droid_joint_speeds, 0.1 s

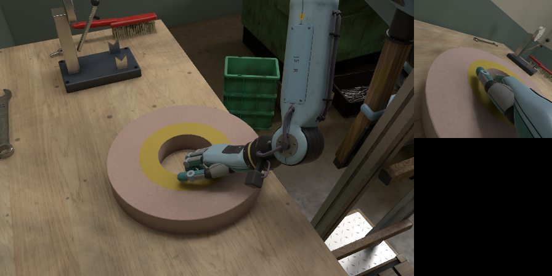R joints -76 45 39 117 -105 66 155, 181 543 14, 7 28 -96, 80 56 22, 0, tips 65 96 79, 22 81 106, 5 84 111, -13 77 106, -33 68 93. Torso joints 634. Camera -304 756 663, 67 -29 -69, -39 -92 1

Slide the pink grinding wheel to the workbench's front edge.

[0.00, 0.00, 0.01, 0.00, 0.01, 0.01, 0.00, 1.00, 0.000, 0.000, 0.000, 0.000, 0.000, 0.000, 0.000, 0.000, 0.000, 0.000, 0.000, 0.000, 0.000, 0.000, 0.000, 0.000]
